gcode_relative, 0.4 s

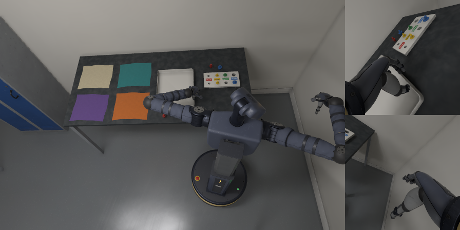R 373 -483 336, 0 0 -100, 100 0 0, 96, tips 15 -12 123, 21 106 124, 4 106 125, -13 107 122, -28 104 102. L 417 327 84, 3 -2 -100, -99 16 -3, 40, tips 15 -19 125, 24 -75 125, 7 -74 125, -10 -40 66, -21 -39 59. Base. Camera -574 76 1734, 42 21 -88, 27 -96 -9

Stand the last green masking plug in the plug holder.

T2 G91 G1 X-63.5 Y45.6 Z-1.2 A0.1 B0.6 C4.1 S40.7
